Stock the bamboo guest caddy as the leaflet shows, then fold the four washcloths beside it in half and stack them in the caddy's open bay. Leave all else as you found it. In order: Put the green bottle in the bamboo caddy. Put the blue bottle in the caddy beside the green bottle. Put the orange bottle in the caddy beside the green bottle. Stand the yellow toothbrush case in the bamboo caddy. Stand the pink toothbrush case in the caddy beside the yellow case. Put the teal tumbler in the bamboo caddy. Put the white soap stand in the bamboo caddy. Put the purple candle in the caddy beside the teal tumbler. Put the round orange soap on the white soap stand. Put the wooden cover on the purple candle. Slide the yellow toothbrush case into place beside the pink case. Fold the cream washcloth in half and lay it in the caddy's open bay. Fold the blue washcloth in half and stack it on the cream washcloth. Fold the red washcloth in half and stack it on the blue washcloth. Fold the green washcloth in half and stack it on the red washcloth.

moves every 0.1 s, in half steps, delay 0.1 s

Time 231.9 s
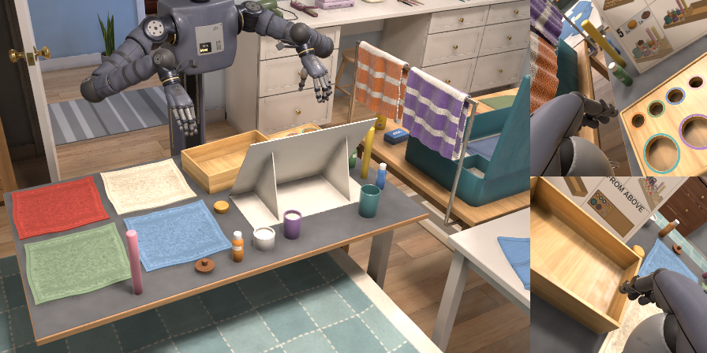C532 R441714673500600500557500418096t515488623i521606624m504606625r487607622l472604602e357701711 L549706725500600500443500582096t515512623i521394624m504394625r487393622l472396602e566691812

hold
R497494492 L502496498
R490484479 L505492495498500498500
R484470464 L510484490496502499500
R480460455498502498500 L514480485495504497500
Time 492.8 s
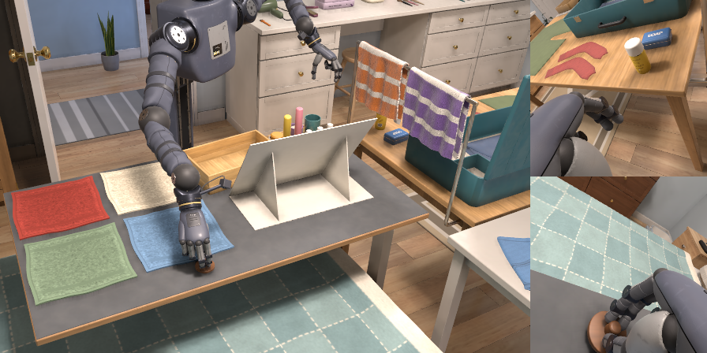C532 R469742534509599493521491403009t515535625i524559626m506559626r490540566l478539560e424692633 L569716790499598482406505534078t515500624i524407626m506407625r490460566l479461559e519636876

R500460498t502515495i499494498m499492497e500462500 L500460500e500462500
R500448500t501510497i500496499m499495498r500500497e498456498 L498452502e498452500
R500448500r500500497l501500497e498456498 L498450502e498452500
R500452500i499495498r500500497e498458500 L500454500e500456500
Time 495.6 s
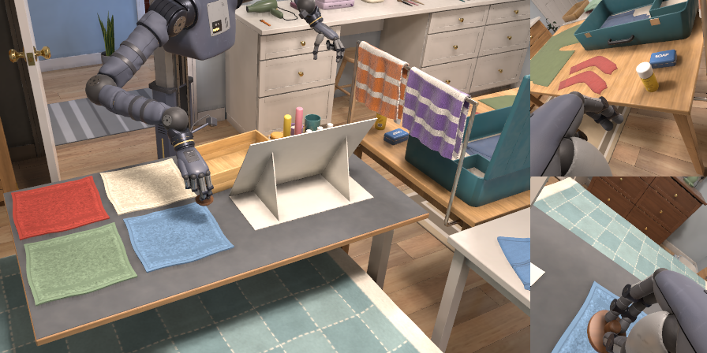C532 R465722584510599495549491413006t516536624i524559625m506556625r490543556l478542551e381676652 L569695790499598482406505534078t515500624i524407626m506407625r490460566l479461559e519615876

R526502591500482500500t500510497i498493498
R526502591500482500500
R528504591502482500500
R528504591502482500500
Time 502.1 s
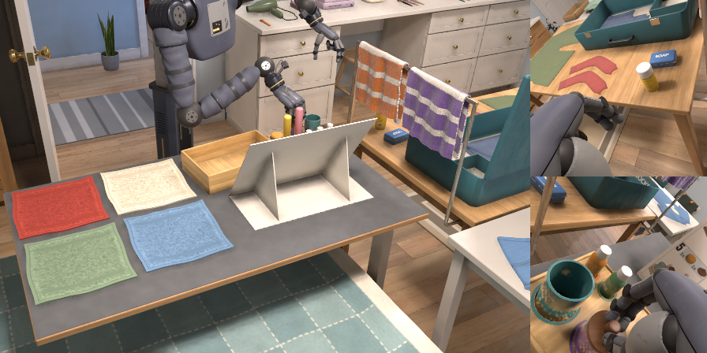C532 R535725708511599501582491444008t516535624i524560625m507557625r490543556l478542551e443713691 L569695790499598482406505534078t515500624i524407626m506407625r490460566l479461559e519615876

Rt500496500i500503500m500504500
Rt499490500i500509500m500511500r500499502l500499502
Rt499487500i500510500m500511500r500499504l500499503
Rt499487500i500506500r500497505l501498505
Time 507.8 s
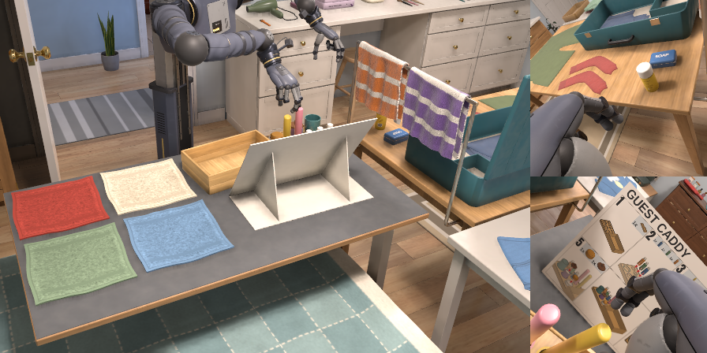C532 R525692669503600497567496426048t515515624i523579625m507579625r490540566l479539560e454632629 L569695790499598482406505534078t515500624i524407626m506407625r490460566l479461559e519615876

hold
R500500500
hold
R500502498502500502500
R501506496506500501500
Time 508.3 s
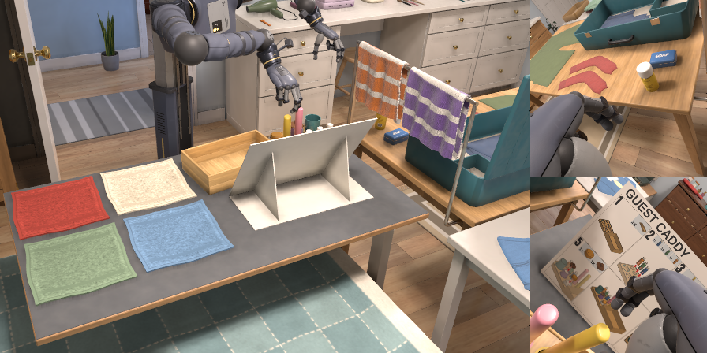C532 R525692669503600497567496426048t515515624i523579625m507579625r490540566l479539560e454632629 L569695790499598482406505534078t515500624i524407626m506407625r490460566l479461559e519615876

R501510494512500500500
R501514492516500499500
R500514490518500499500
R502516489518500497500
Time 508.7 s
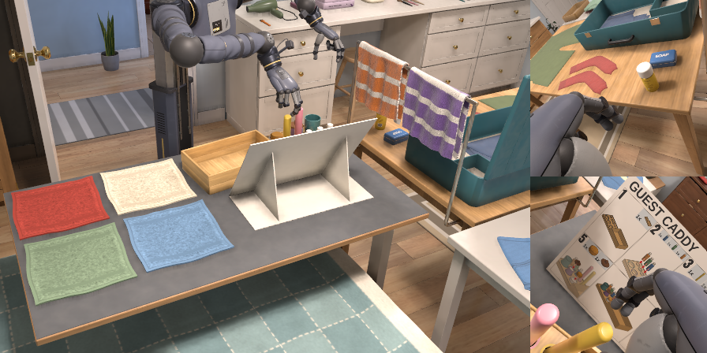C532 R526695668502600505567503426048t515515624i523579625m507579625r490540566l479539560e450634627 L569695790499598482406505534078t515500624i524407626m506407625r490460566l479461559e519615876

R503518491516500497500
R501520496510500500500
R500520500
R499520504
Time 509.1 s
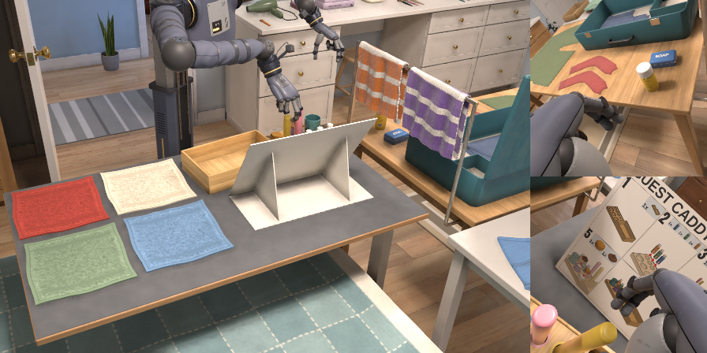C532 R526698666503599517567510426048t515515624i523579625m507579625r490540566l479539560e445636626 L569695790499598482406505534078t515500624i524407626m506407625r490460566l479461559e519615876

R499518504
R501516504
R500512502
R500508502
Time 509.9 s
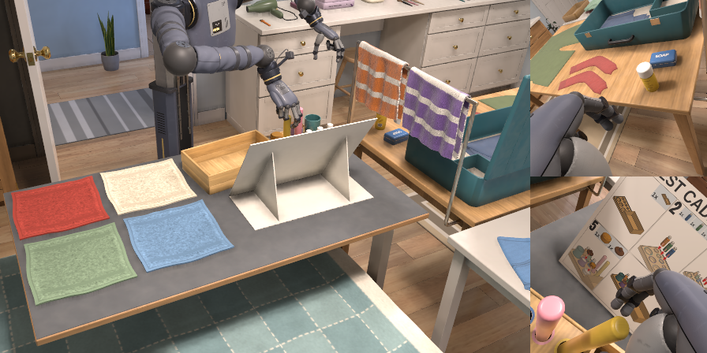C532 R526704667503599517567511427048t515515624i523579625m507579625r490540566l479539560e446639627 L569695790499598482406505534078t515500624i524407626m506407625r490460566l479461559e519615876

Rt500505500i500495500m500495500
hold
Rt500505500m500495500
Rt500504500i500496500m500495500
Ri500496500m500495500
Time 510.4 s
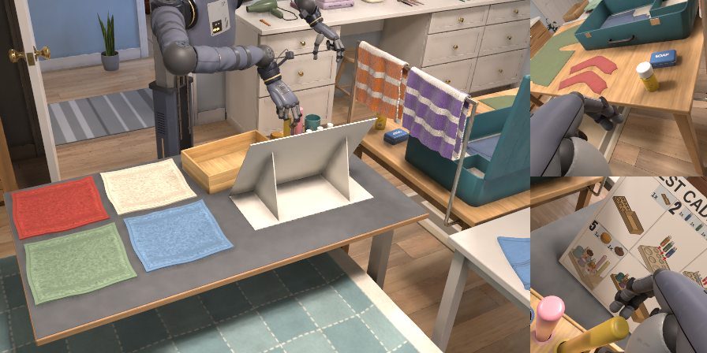C532 R526704667503599517567511427038t515520624i523574625m507573625r490540566l479539560e446639627 L569695790499598482406505534078t515500624i524407626m506407625r490460566l479461559e519615876

Rt500503500i500496500m500495500
Rt500503500i500496500m500495500
Rt500504500i500496500m500495500
Ri500496500m500494500
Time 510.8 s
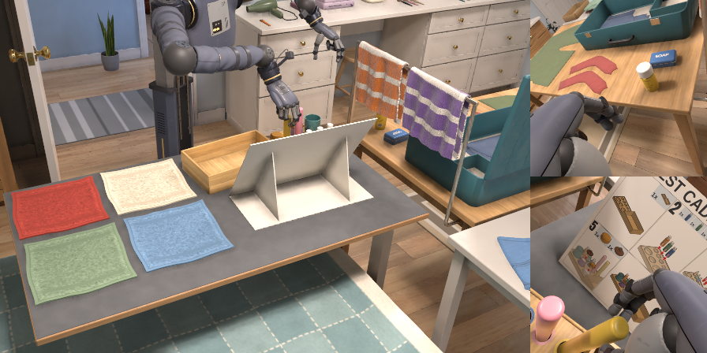C532 R526704667503599517567511427029t515524624i523569625m507567625r490540566l479539560e446639627 L569695790499598482406505534078t515500624i524407626m506407625r490460566l479461559e519615876

Rt500504500i500496500m500494500
Rt500504500i500496500m500494500
Rt500504500i500496500m500494500
Rt500499500i500496500m500499499
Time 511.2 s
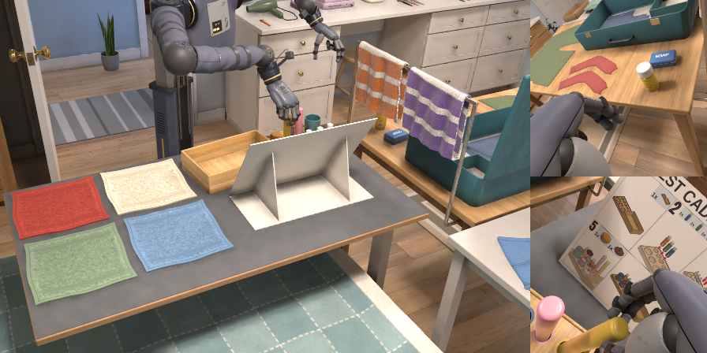C532 R526704667503599517567511427021t515527624i523564625m507561626r490540566l479539560e446639627 L569695790499598482406505534078t515500624i524407626m506407625r490460566l479461559e519615876

Ri500496500
Ri500495500
Rt500505499i500500499m499497499
Rt501511498i500498499m499495499r500501499l500501498
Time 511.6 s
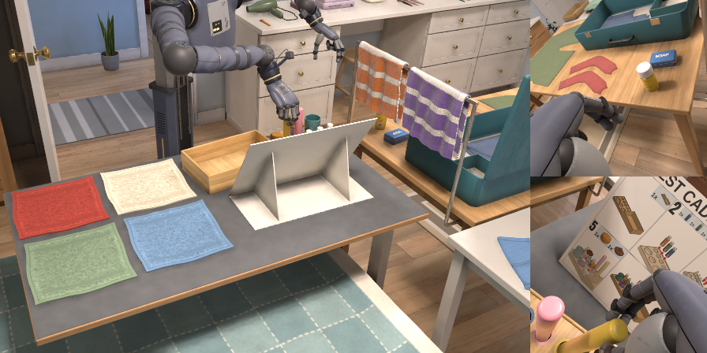C532 R526704667503599517567511427021t515524625i524560626m507560625r490540566l479539560e446639627 L569695790499598482406505534078t515500624i524407626m506407625r490460566l479461559e519615876

Rt501512498r500500497l501500497
Rt501509498l501500497
Rt500509498i499495499m500495498r500500497l501501497
Rt500510497i499494498m500494497r500500497l501500497
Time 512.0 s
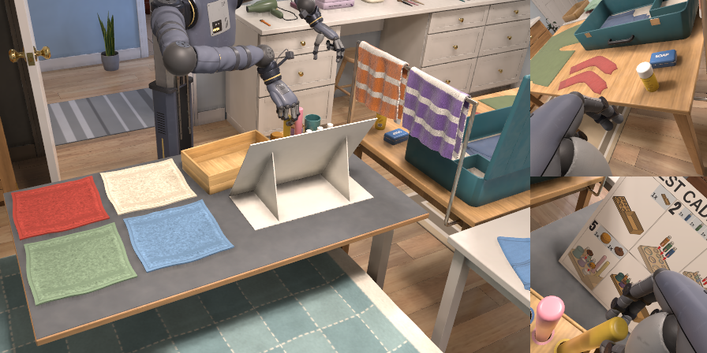C532 R526704667503599517567511427018t515528624i524562625m506560626r490540563l479539557e446639627 L569695790499598482406505534078t515500624i524407626m506407625r490460566l479461559e519615876

Rr500500497l500500498
Rr500500497l500500498
Rt501511498r500500497l500500498
Rl500501498
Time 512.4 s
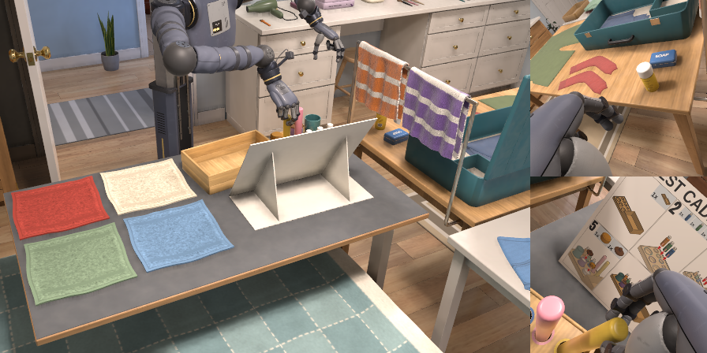C532 R526704667503599517567511427018t515527624i524561625m506559625r491540560l479540554e446639627 L569695790499598482406505534078t515500624i524407626m506407625r490460566l479461559e519615876

Rt501512498r500501498l500501498
Rt501512497m500494498
R500500502t501513497l500501499
R501500506498500498500r499501499l500501499
R500498510494500499500i499494498
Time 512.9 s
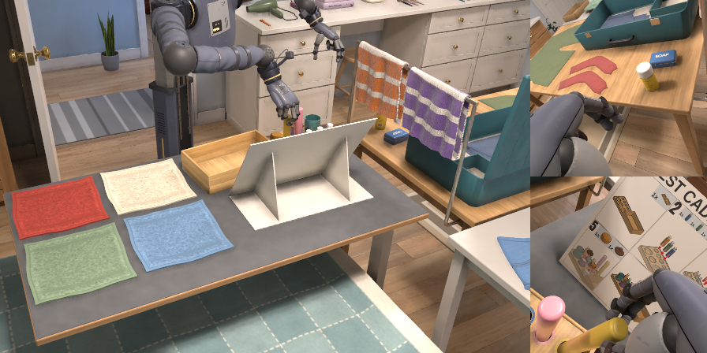C532 R526704668503599517567510427018t515527624i524561625m507559625r491541557l478541551e446639627 L569695790499598482406505534078t515500624i524407626m506407625r490460566l479461559e519615876

R500498514490500502500t502513497m499493497r499501499
R501500518490500500500
R501500518490500500500t502514496i498494498r500502499e530492509
R501500518490500502500m500493497e532494511
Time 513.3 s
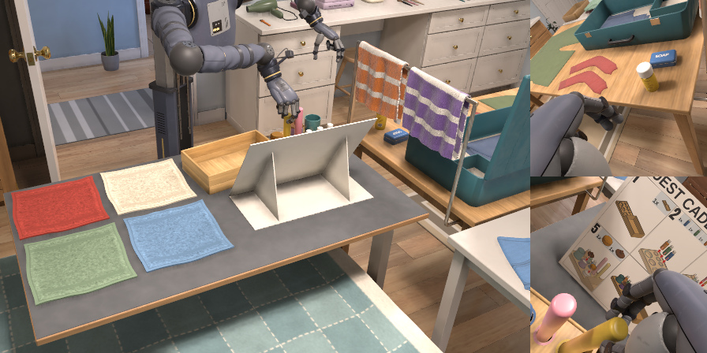C532 R526704671503599510567505426017t515528624i524561625m506559625r490542556l478542551e450640628 L569695790499598482406505534078t515500624i524407626m506407625r490460566l479461559e519615876

R501500518488500502500i498493498
R501500518488500500500t501514496i499493498
R501500516490500500500
R500500514492500501500
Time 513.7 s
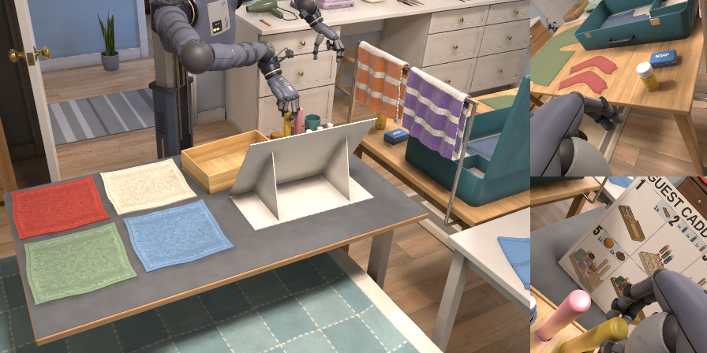C532 R527703674503600501567499426017t516528624i523561625m506559625r490543556l478542551e457639630 L569695790499598482406505534078t515500624i524407626m506407625r490460566l479461559e519615876

R500500510494500501500
hold
hold
R500500500t500513497
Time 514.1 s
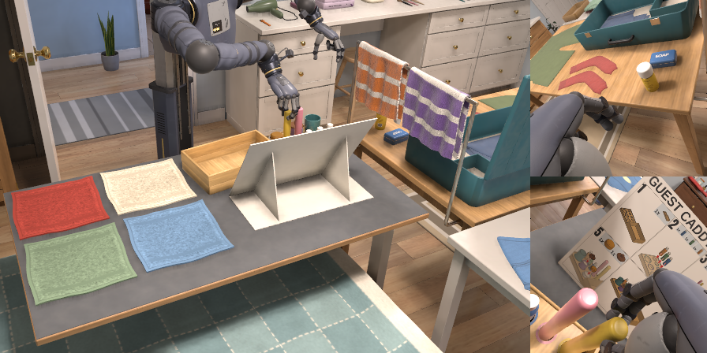C532 R526703676502600498567497426017t516528624i524561625m506559625r490543556l478542551e461639632 L569695790499598482406505534078t515500624i524407626m506407625r490460566l479461559e519615876

Rt500506499i499497499m500497499
Rt500499500i500501500m500501500
Rt500499500i500502500m500502500
Rt500498500i500503500m500503500
Rt500497500i500504500m500504500
Rt500492500i500509500m500512500r500498502l500499502
Rt500492500i500511500m500513500r500499504l500499503
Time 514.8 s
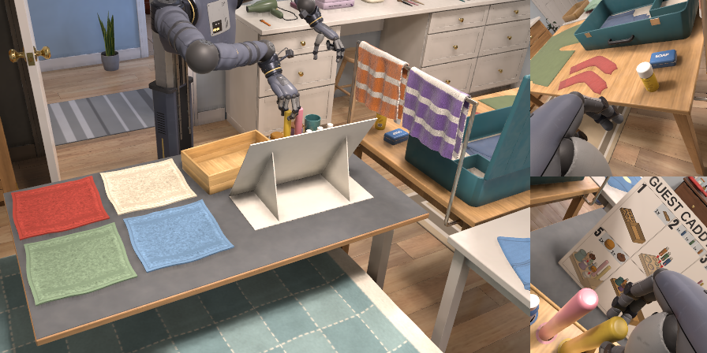C532 R527703676502600498567497426023t515525625i523564625m506562625r490543556l478542551e461639632 L569695790499598482406505534078t515500624i524407626m506407625r490460566l479461559e519615876

Rt500495500r500498507l501497504
Rl501499505
Rr500500504
Rr500500502l500500503
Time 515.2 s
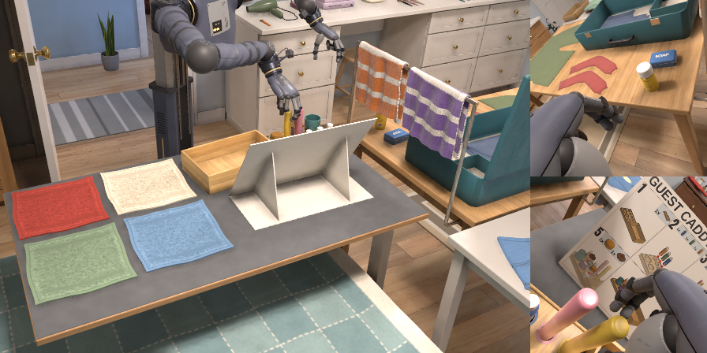C532 R527703676502600498567497426042t515518625i523575625m506575625r490541562l479539555e461639632 L569695790499598482406505534078t515500624i524407626m506407625r490460566l479461559e519615876

Rr500500502
Rl500500502
Rr500500502
Rr500499501
Rr500499501
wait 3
R500494500
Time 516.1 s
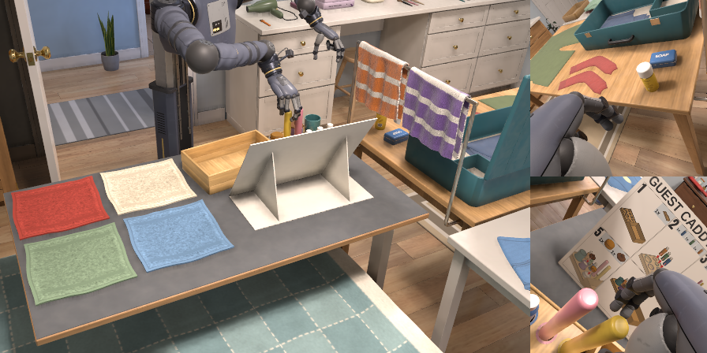C532 R527703676502600498567497426042t515518625i523575625m506575625r490540566l478539559e461639632 L569695790499598482406505534078t515500624i524407626m506407625r490460566l479461559e519615876

R500488500
R500482500
R498478500
R498474500
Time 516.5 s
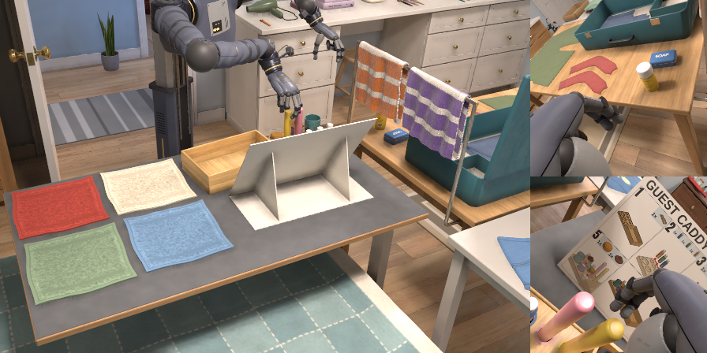C532 R527700676502600498567497426042t515518625i523575625m506575625r490540566l478539559e461638632 L569695790499598482406505534078t515500624i524407626m506407625r490460566l479461559e519615876

R500472500
R500470500e500476498
R498472498e498478498
R487476498500494500500
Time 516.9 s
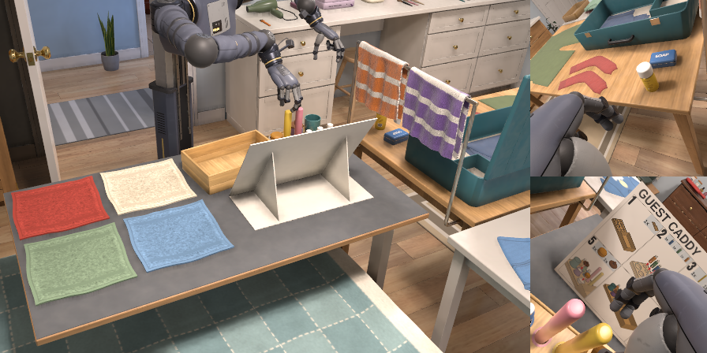C532 R527694676502600498567497426042t515518625i523575625m506575625r490540566l478539559e461635631 L569695790499598482406505534078t515500624i524407626m506407625r490460566l479461559e519615876

R473480497500488502500
R461484495500482502500
R452488492502480502500
R452492492503480504500
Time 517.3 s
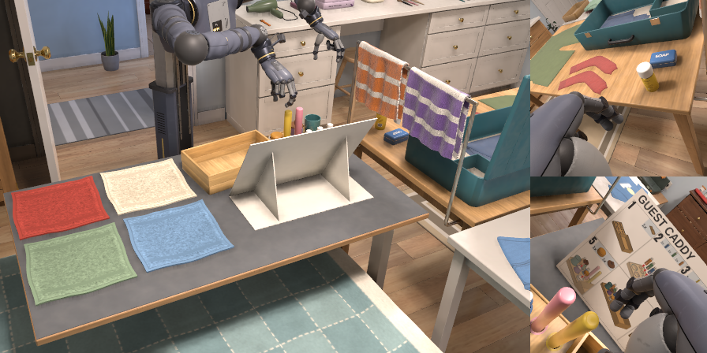C532 R520690675501600498574498433042t515518625i523575625m506575625r490540566l478539559e454632629 L569695790499598482406505534078t515500624i524407626m506407625r490460566l479461559e519615876

R461494495503482504500
R471496497502486502500
R479496498502490500500
hold
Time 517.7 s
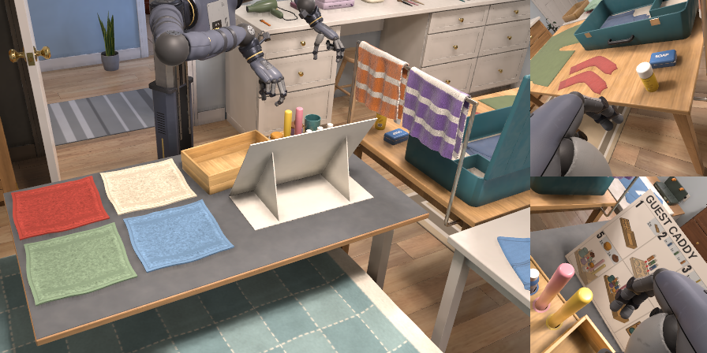C532 R512689674500600500582500443042t515518625i523575625m506575625r490540566l478539559e441631625 L569695790499598482406505534078t515500624i524407626m506407625r490460566l479461559e519615876

hold
R500500500
hold
hold
L500500498
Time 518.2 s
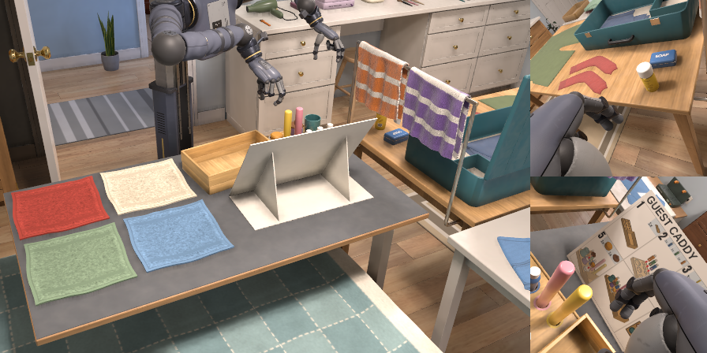C532 R511689674500600500583500444042t515518625i523575625m506575625r490540566l478539559e439631625 L569695790499598482406505534078t515500624i524407626m506407625r490460566l479461559e519615876

L499504492502502500500
L497510482502506500500
L496516474502510500500
L492518467504512499500e522564496
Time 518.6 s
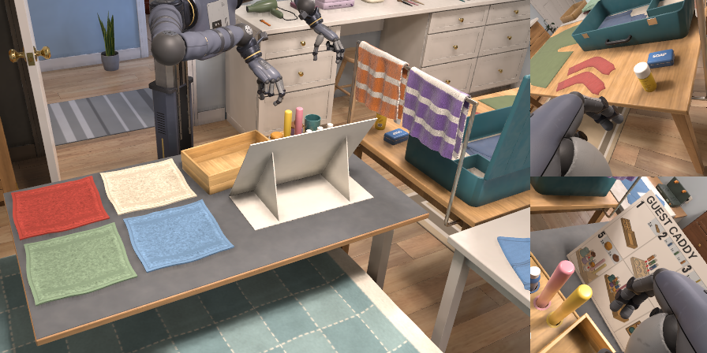C532 R511689674500600500583500444042t515518625i523575625m506575625r490540566l478539559e439631625 L569696788499598483407505536078t515500624i524407626m506407625r490460566l479461559e521618875

L489520457506516499500
L485520448506520499500
L482524442506522499500
L479522435506526499500
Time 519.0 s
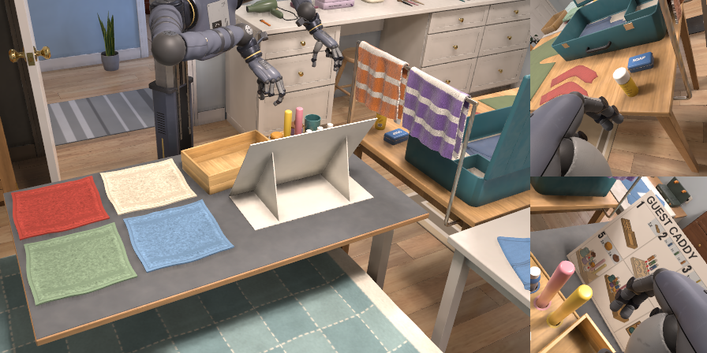C532 R511689674500600500583500444042t515518625i523575625m506575625r490540566l478539559e439632625 L566701780497599487412504547078t515500624i524407626m506407625r490460566l479461559e527634874

L474516429506528499500
L469512426506530497500
L465508427508532497500
L463502427508532497500e528586436
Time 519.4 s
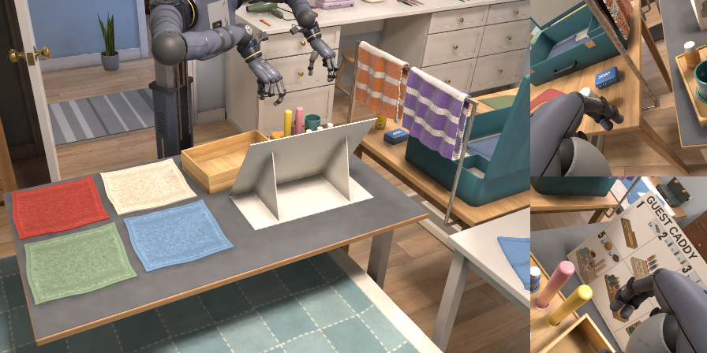C532 R511689674500600500583500444042t515518625i523575625m506575625r490540566l478539559e439632625 L561705764496600492424502565078t515500624i524407626m506407625r490460566l479461559e534654865

L462498432506530497500e521578433
L461496438504530497500e517566434
L464492445503528495500e514556439
L467490453503524495500e510546443
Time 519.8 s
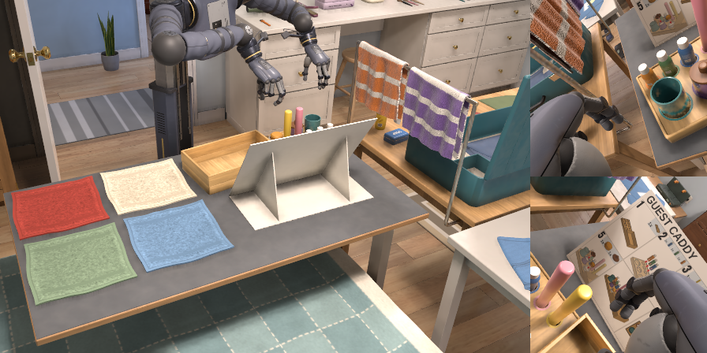C532 R511689674500600500583500444042t515518625i523575625m506575625r490540566l478539559e439632625 L552705750497600498441500581078t515500624i524407626m506407625r490460566l479461559e540671850

L473492462502520498500e506534452
L481494473502516498500e504524465
L487494484502510498500e502514477
L493498493500504500500
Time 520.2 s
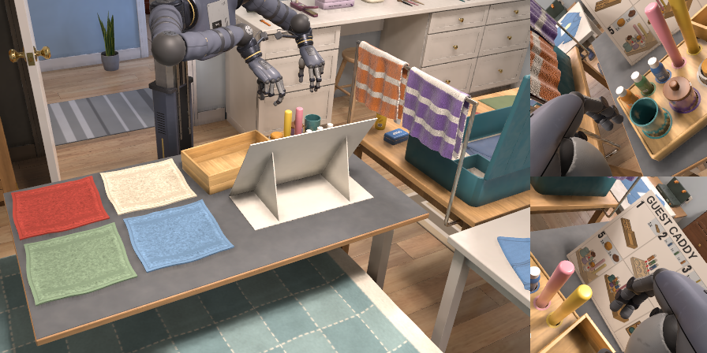C532 R511689674500600500583500444042t515518625i523575625m506575625r490540566l478539559e439632625 L547703741500600500455500589078t515500624i524407626m506407625r490460566l479461559e541679840

L498500498
hold
hold
hold
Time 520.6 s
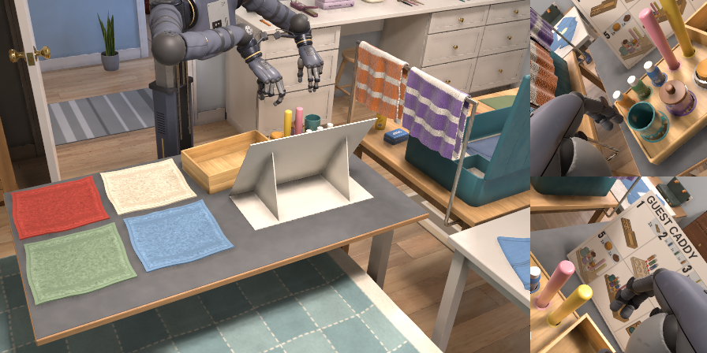C532 R511689674500600500583500444042t515518625i523575625m506575625r490540566l478539559e439631625 L546703740500600500457500590078t515500624i524407626m506407625r490460566l479461559e541680838

B500500503
B500500510
B500500521
B500500531
R503500504 L501500504 B500500540
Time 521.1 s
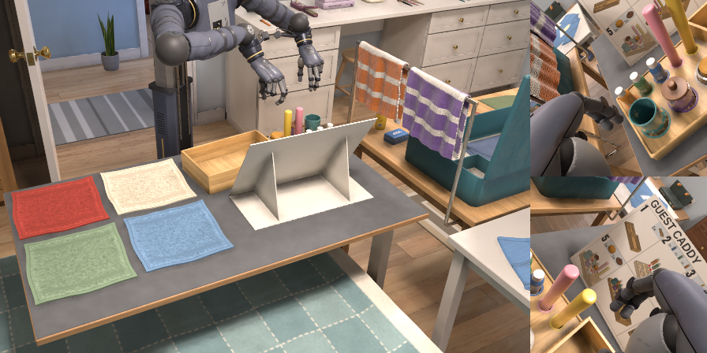C532 R514689676500600500584500446042t515518625i523575625m506575625r490540566l478539559e443631625 L546703743500600500454500589078t515500624i524407626m506407625r490460566l479461559e539680842

B500500548
B500500556
B500500562
B500500568
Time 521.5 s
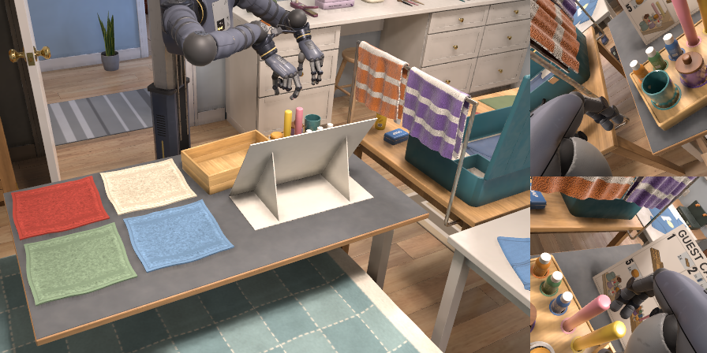C532 R526689688500600500591500459042t515518625i523575625m506575625r490540566l478539559e463631627 L548703759500600500441500581078t515500624i524407626m506407625r490460566l479461559e527680855

R500498502 L500500502 B500500573
B500500576
R500500502 B500500578
B500500579
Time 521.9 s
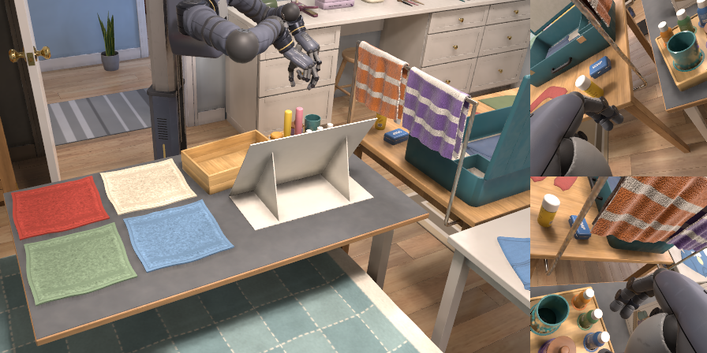C532 R540689709500600500598500480042t515518625i523575625m506575625r490540566l478539559e493631636 L547703784500600500425500566078t515500624i524407626m506407625r490460566l479461559e504680873

B500500579
B500500577
B500500574
B501500570
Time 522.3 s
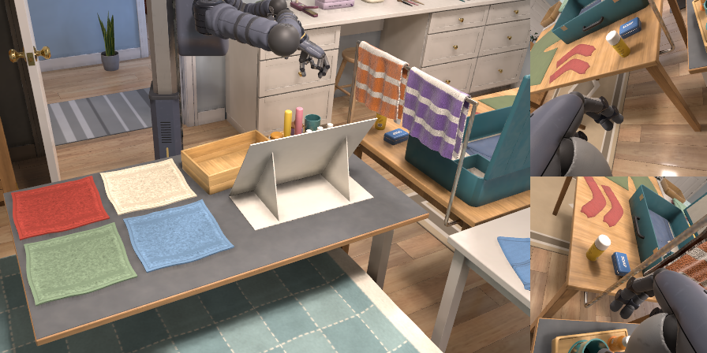C532 R551689735500600500600500504042t515518625i523575625m506575625r490540566l478539559e522631653 L539703809500600500411500546078t515500624i524407626m506407625r490460566l479461559e476680885

B501500565
B500500558
B500500550
B500500542
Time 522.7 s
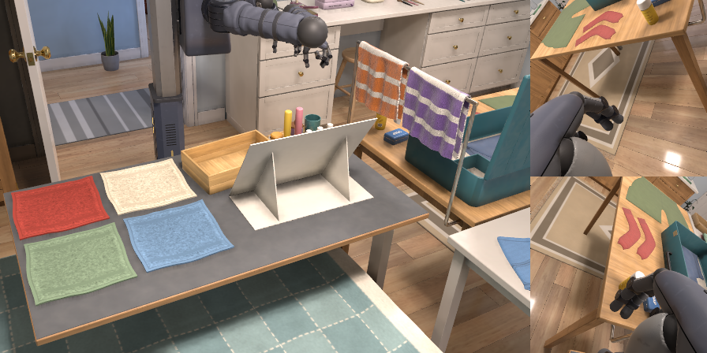C532 R554689758500600500597500524042t515518625i523575625m506575625r490540566l478539559e543631672 L528703828500600500404500528078t515500624i524407626m506407625r490460566l479461559e451680890

B500500534
R500500498 L502500498 B500500524
R499500496 B500500514
R501500496 L502498498 B499500505
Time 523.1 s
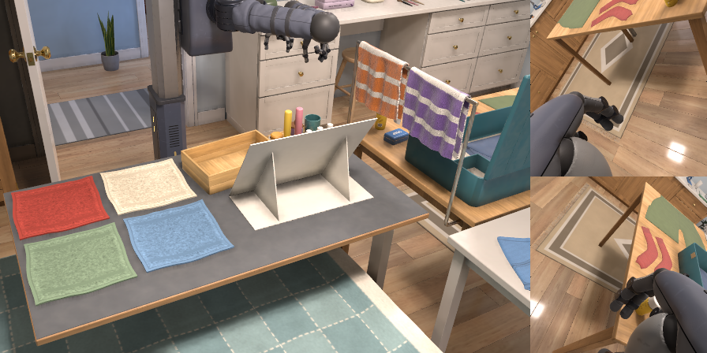C532 R554689771500600500594500534042t515518625i523575625m506575625r490540566l478539559e552631684 L520703837500600500401500517078t515500624i524407626m506407625r490460566l479461559e438680891

B494500500
L500500498 B485500499
B474500499
B465500499
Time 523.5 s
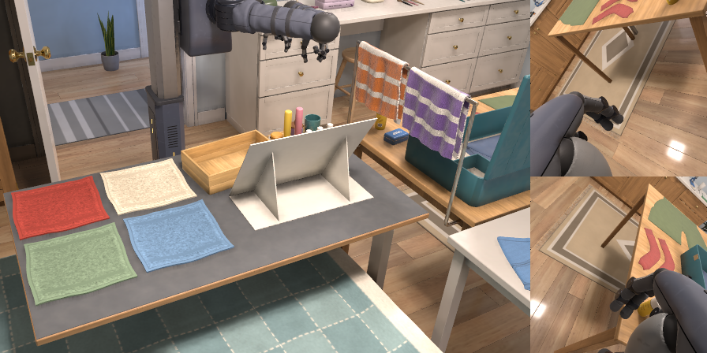C532 R552689770500600500594500535042t515518625i523575625m506575625r490540566l478539559e550631683 L518703837500600500401500516078t515500624i524407626m506407625r490460566l479461559e434680889

B457500498
B450500499
B444500499
B439500500
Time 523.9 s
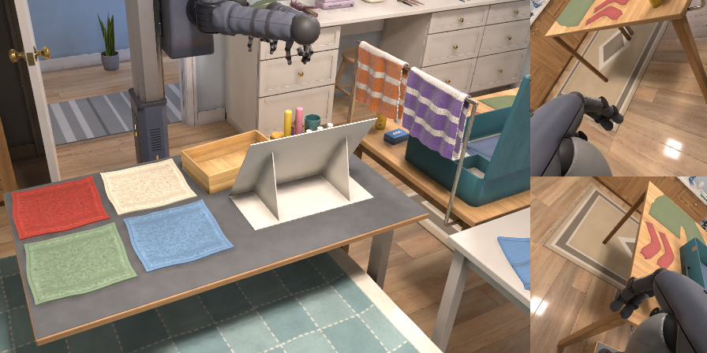C532 R535689762500600500594500535042t515518625i523575625m506575625r490540566l478539559e533631675 L501703829500600500401500516078t515500624i524407626m506407625r490460566l479461559e417680881

B436500500
B434500500
B432500500
B433500500
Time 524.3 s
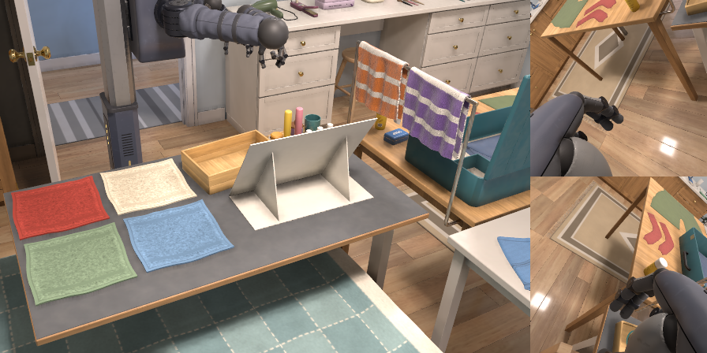C532 R509689750500600500594500535042t515518625i523575625m506575625r490540566l478539559e508631663 L475703817500600500401500516078t515500624i524407626m506407625r490460566l479461559e392680870

B436500500
B439500500
B444500500
B450500500
